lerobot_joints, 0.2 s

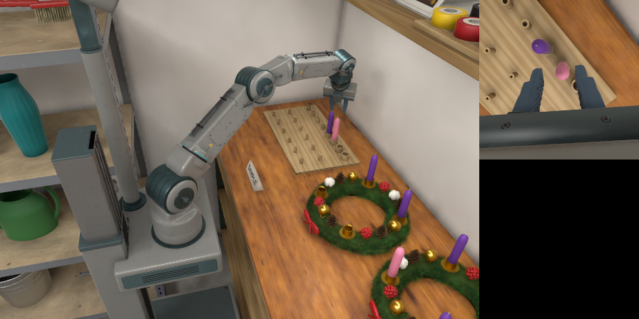R joints -31 52 -16 49 25 65 -39, 718 333 179, 20 27 -94, 80 -60 0, 36. Torso joints 505. Base. Camera 84 -814 909, 16 78 -61, 97 -22 -2
{"j1.pos": -30.7, "j2.pos": 52.0, "j3.pos": -16.4, "j4.pos": 48.7, "j5.pos": 25.1, "j6.pos": 65.0, "j7.pos": -38.7, "grip.pos": 33, "t1.pos": 504.5, "forward.pos": 0.0, "left.pos": 0.0, "turn_left.pos": 0.0}

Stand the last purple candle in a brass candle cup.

{"j1.pos": -32.2, "j2.pos": 53.9, "j3.pos": -15.2, "j4.pos": 47.9, "j5.pos": 25.1, "j6.pos": 63.5, "j7.pos": -38.8, "grip.pos": 33, "t1.pos": 504.6, "forward.pos": 0.0, "left.pos": 0.0, "turn_left.pos": 0.0}
